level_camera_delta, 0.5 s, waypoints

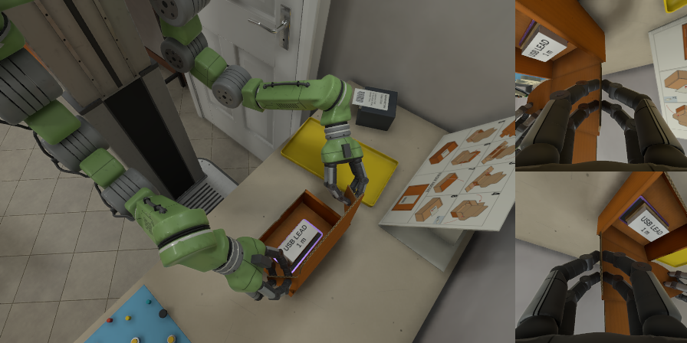R 20 600 90, 57 82 -11, 12 4 99, 0, tips 19 -6 146, 18 7 146, -18 7 146, -18 -6 145. L 197 628 280, 17 57 -80, 98 -4 18, 0, tips 18 5 146, 18 -8 146, -18 -8 146, -18 5 146. Base. Camera 1578, -4 87 50, 100 4 0

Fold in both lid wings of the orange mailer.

R500504520511538486500t500515493i500479489m500478488r500519490 L480505495487467507500t500485492i500522488m500522488r500479488 B500500500
